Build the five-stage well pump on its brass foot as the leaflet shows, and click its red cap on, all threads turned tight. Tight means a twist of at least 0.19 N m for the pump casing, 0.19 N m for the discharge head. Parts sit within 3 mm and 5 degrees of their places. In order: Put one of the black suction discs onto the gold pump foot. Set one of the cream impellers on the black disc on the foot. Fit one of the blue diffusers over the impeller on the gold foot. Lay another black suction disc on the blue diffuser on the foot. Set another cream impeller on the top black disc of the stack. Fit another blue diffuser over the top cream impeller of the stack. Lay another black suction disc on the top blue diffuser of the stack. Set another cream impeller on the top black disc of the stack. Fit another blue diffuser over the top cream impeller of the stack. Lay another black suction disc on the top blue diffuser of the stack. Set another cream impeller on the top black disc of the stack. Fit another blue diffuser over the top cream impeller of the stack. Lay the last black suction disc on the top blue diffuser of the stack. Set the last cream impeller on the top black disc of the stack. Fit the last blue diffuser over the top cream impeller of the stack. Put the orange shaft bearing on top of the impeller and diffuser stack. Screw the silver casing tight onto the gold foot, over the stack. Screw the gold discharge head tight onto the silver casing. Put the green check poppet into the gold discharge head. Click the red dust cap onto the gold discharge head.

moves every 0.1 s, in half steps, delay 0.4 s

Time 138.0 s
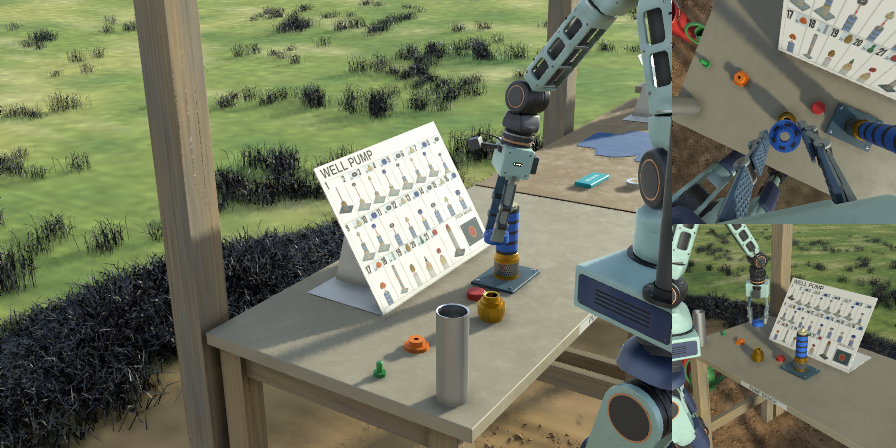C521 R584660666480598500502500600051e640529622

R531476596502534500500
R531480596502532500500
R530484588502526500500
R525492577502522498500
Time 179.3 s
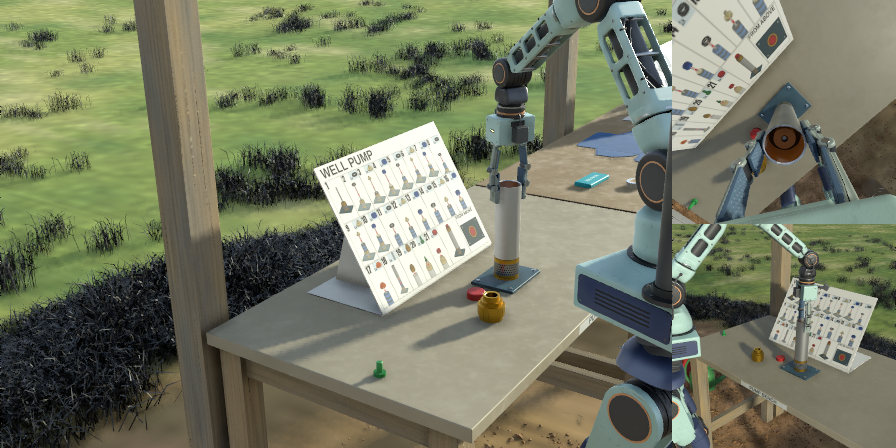C521 R600658715500600501597500526058e628543645

R499498494496610498500
R499498494496608498500
R497498494496612498500
R496498496496608498500
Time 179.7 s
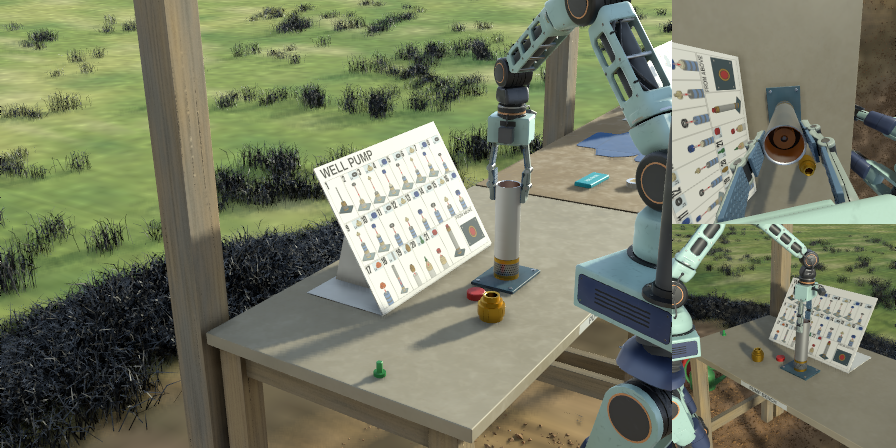C521 R600658715499600500584501446058e623544643

R496498496496610498500
R496498498498610498500
R496498498498612500500
R496498500498606500500
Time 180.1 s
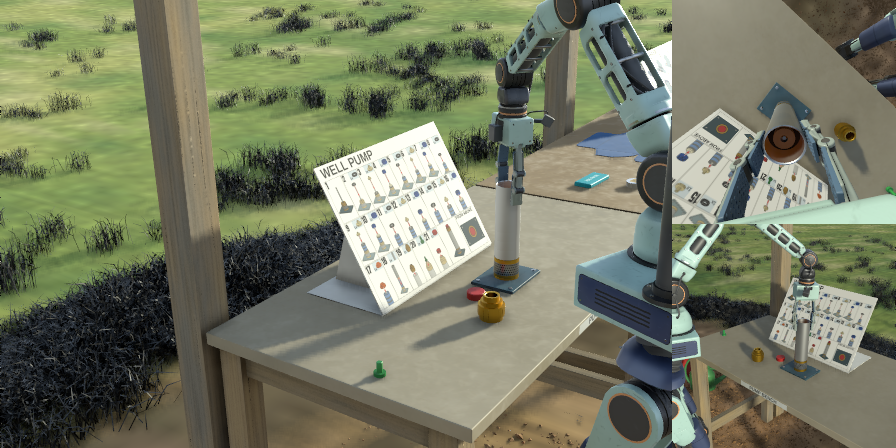C521 R600658715499600500516500401058e617544641

R498496500498592500500
R498496502500574500500
R498496502500556500500
R500498500500542500500
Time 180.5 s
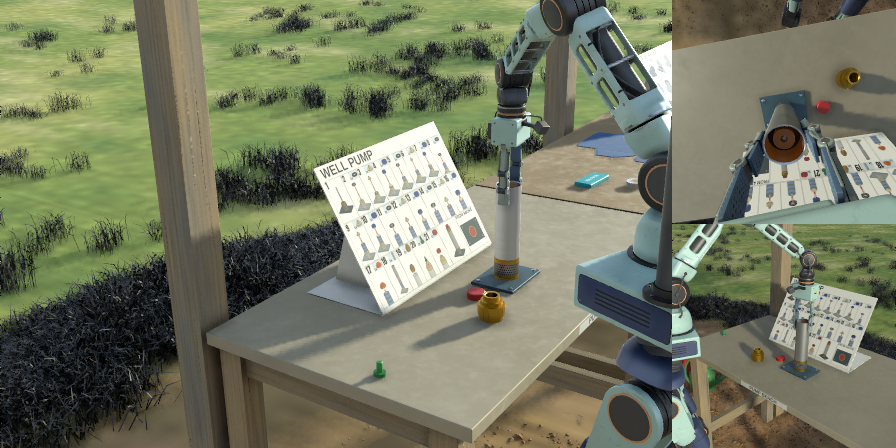C521 R600659714500600500438500421058e610546639

R500498500500524500500
hold
hold
hold
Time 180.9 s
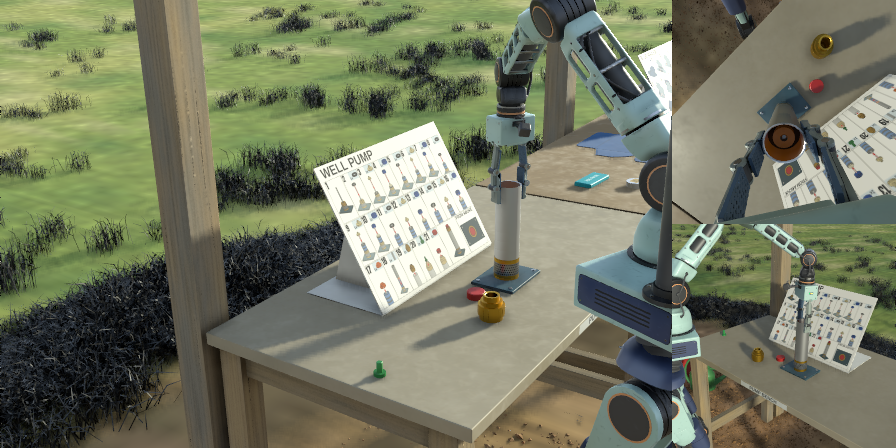C521 R600658714500600499408499460058e605548638

hold
R500498498
hold
R502496498
hold
hold
R502496498500506500517
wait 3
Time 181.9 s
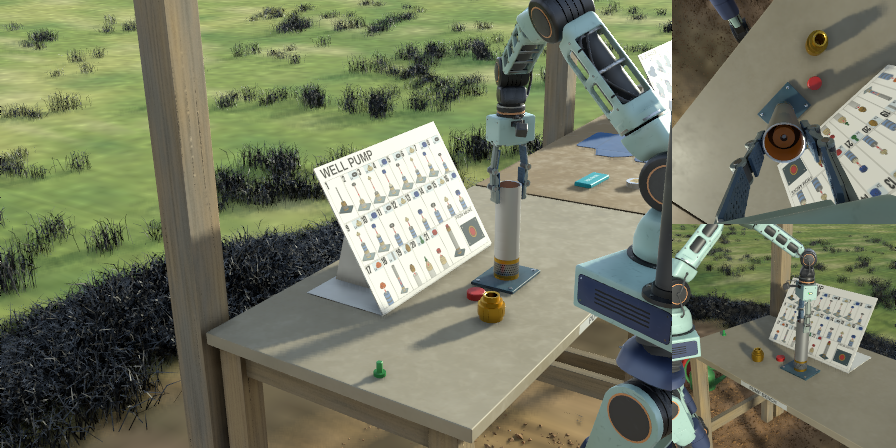C521 R600658714500600499407499464058e605548637

hold
hold
hold
hold
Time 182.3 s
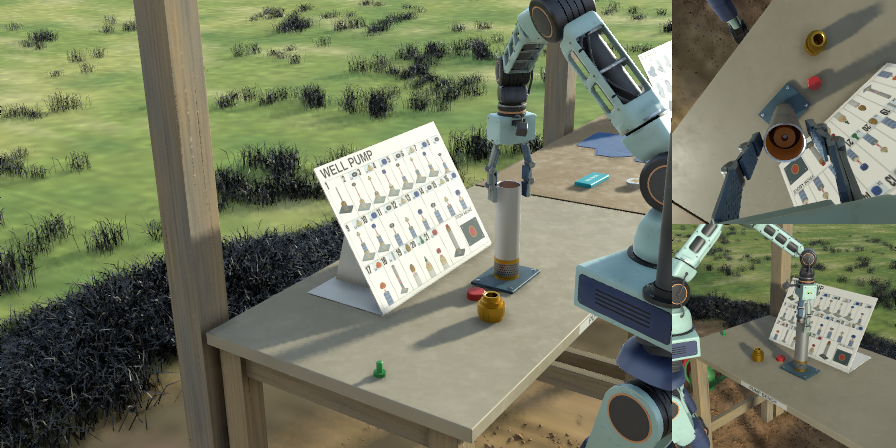C521 R600658714500600499406499466075e605548637

hold
R485494522500480500500
R468488547500458500500
R449494561500442500500
R435502561500434500500
R432512549500432500500
R436520531502434500500
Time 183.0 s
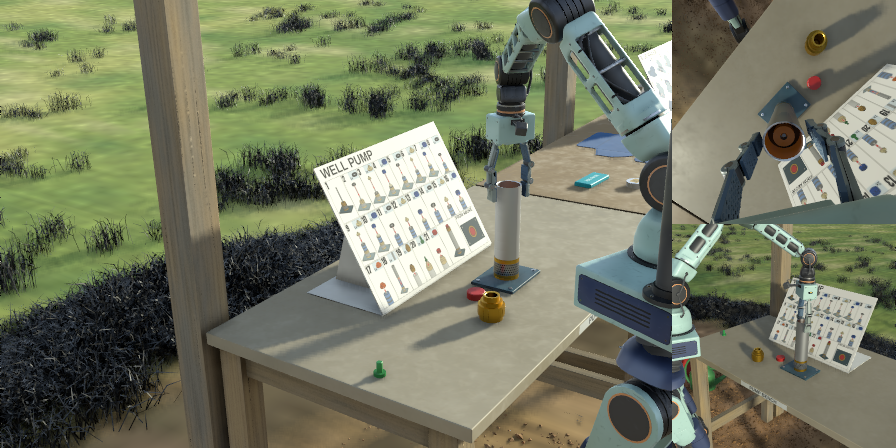C521 R599657716500600499408499461075e605549638

R448522510502446500500
R459520493502454502506
R469524476502448502500
R473530459502438502500
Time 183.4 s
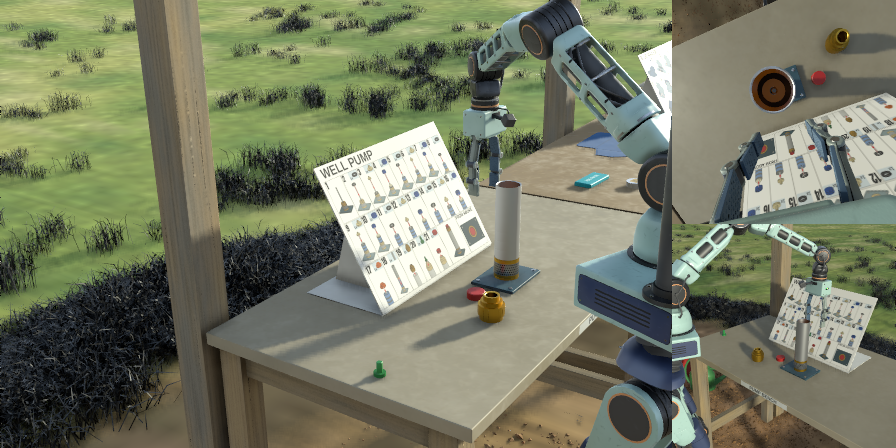C521 R586657728501600499436500423075e602559648

R478532443500428500500
R488532432500418500500
R494532427500414500500
R500528428500414500500
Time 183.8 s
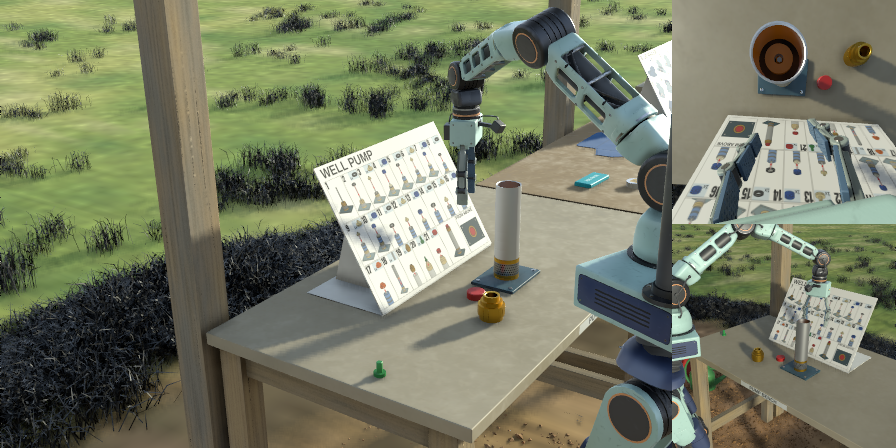C521 R577662728501600500472500404081e601561650

R504526428500414500500
R508526426498414500500
R511524425498412500500
R513524425498412500500
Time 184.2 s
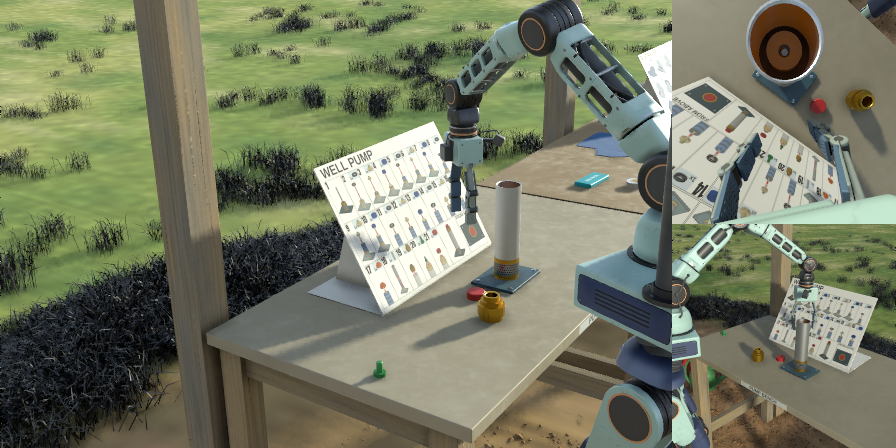C521 R573670714501600501531501405081e602555644

R515524423498414500500
R517526419498414500500e531480494
R518528415500414500500
R520530414500416500500
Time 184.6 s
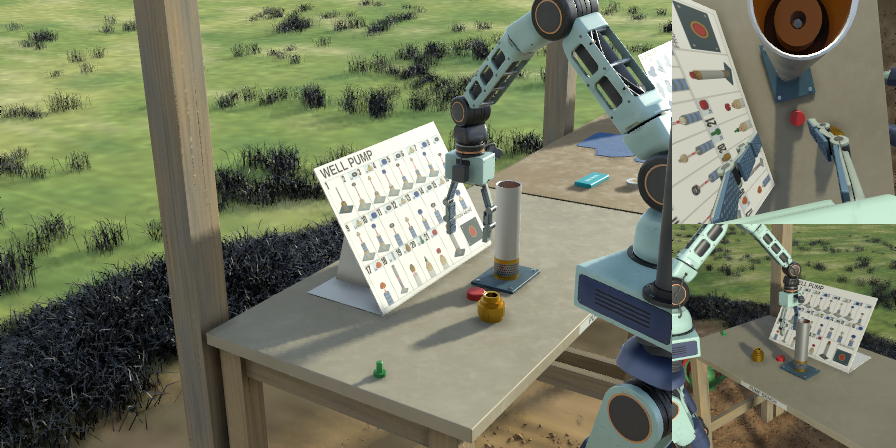C521 R575675698500600501583501445081e608548640

R517528419498430500500
R514526435498446498500
R509524455498462500500
R503520470498478500500
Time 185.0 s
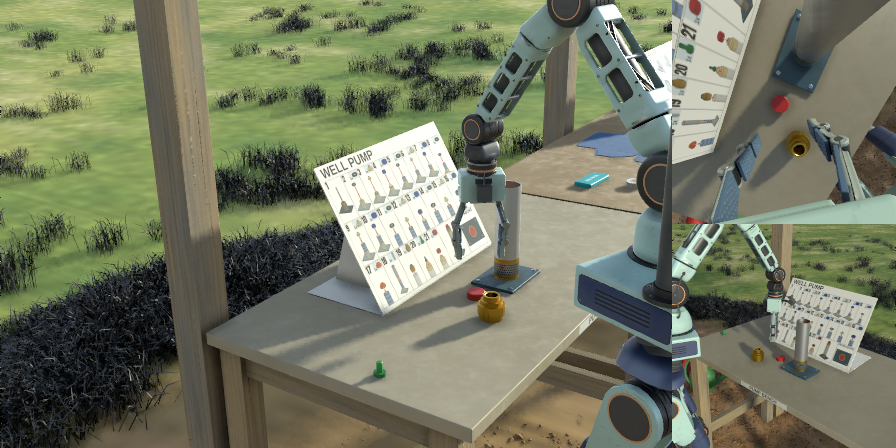C521 R578681680499600501600501507081e614543637

R502512486498490500500
hold
hold
hold
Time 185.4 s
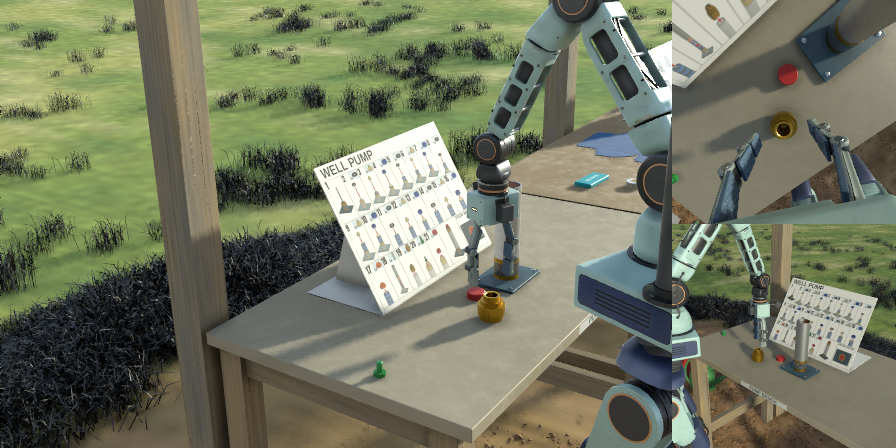C521 R581687665499600501587500550081e615542636

R500522500
R500542502
R500550504
R500548502502502500500
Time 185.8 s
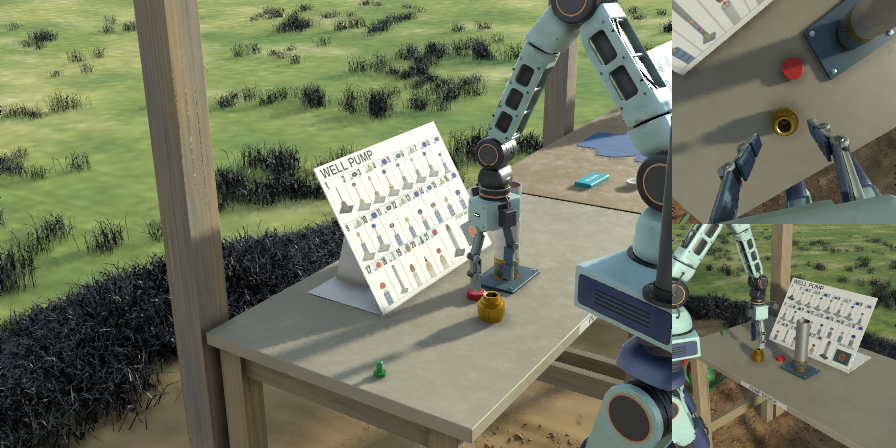C521 R581689664499600500584500554081e614543637

R500544500
R500534500500500500467
R502524502
R502514500
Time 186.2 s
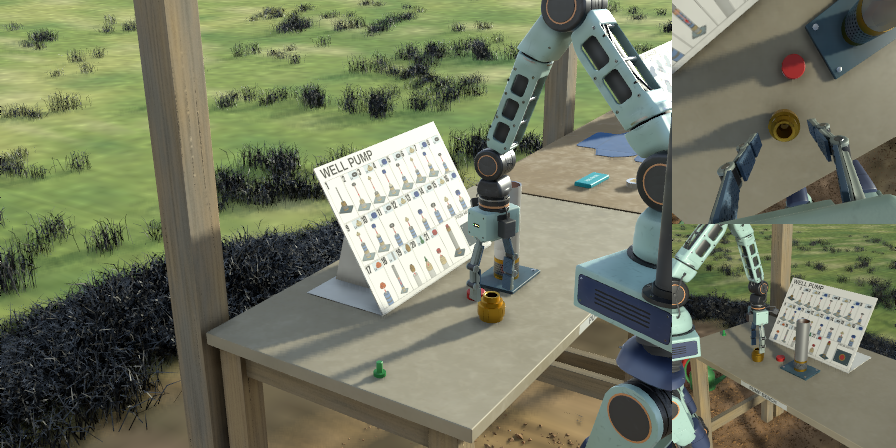C521 R581696664499600500585501553081e610547641

R500506498
R500502500
hold
hold
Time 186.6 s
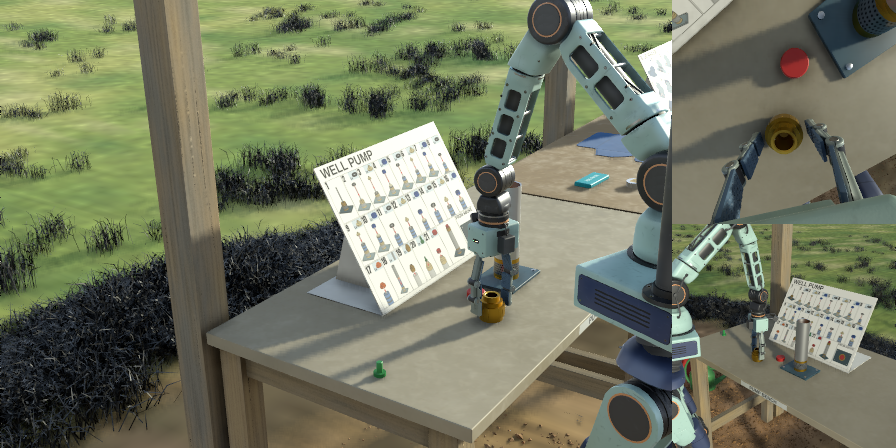C521 R581704664499600500585500553067e606553644

R504480504
R505458511500494500500
R506436517500472498500
R507422523502450498500
